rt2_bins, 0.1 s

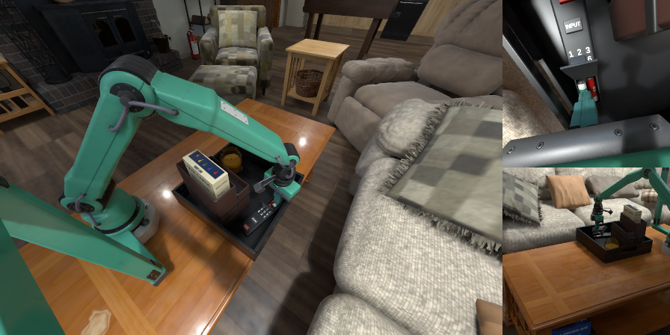R 355 -373 56, 0 0 -100, 22 98 0, 0. Camera 44 -475 584, 54 38 -75, 57 -82 0

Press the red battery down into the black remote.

0 128 128 124 128 128 128 255
